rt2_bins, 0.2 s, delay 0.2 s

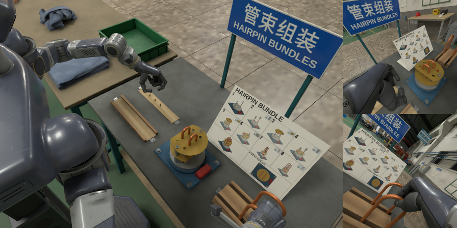R 444 -527 202, 43 1 -90, 90 0 43, 0, tips 15 39 126, 21 54 127, 4 53 126, -13 54 122, -28 56 109. L 458 48 282, -15 -40 -90, -94 35 0, 11, tips 18 -29 106, 18 -65 108, 6 -43 74, -10 -40 66, -22 -39 60. Base. Camera 71 -527 942, 42 50 -76, 77 -63 1

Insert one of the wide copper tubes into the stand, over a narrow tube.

0 128 128 134 128 128 128 255 129 131 126 128 127 128 128 128 128 128 126 128 128 128 128 128 128 128 128 128 128 227 128 128 128 128 128 128 128 128 128 128 128 128 128 128 128 128 128 128
